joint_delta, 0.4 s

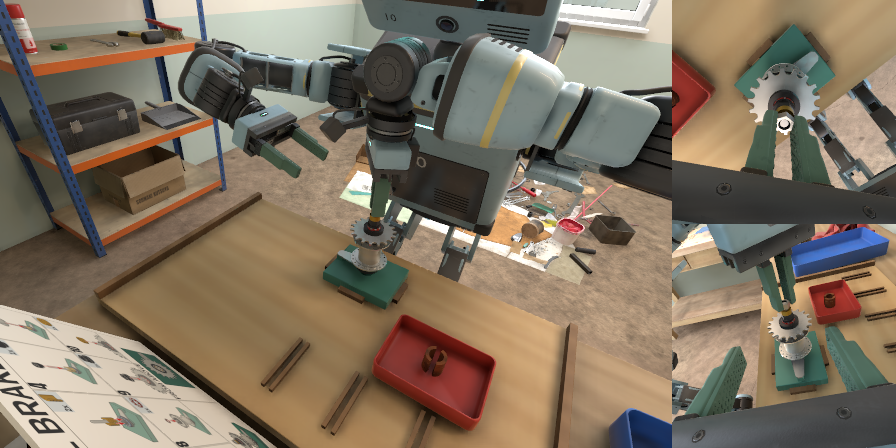R joints 130 69 -94 124 -27 43 -63, 415 -125 219, -2 94 -34, 100 2 1, 74. L joints 139 16 -86 104 -70 94 34, 413 13 182, 0 0 -100, -83 -56 0, 14. Torso joints 360. Base. Camera 874 200 495, -70 -40 -59, -53 84 6

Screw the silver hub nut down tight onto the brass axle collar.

R500501501500501501500500 L459495543498474535025486 B500500500
